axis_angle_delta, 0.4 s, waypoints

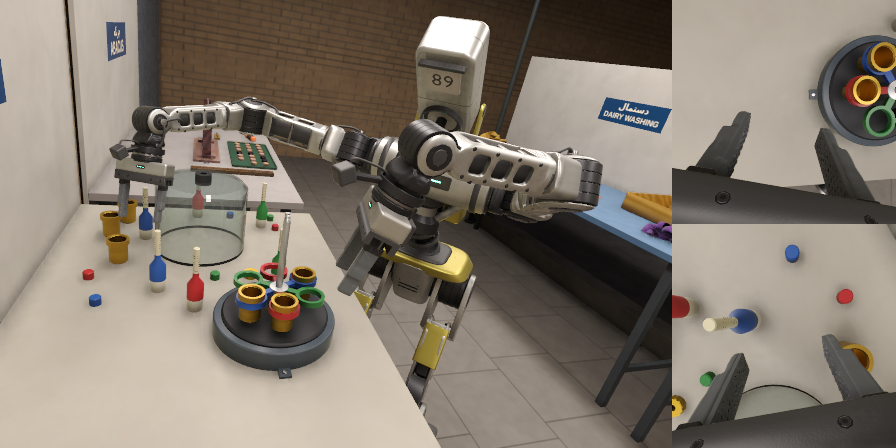R 485 -522 161, 26 12 -96, 41 -91 0, 68. L 578 29 277, 17 -30 -94, -87 -50 0, 60. Base. Camera 1072 220 571, -84 -38 -39, -46 87 16

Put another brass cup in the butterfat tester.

right position: -0.8 -9.5 -6.5; rotation: -0.04 0.07 -1.00 16.9
left position: 0.0 0.0 0.0
base: 0.0 0.0 0.0
